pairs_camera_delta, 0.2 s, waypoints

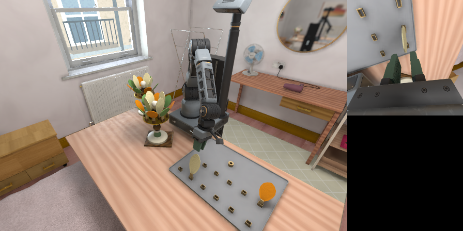R 122 153 826, -21 91 37, -70 13 -70, 22. Base. Camera 1573, -1 -84 -54

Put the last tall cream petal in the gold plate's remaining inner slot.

position x=+0 y=+17 z=+3 rotation rx=-0.9 ry=-0.2 rz=-0.6 | base forward=+0 left=+0 turn_left=+0.0
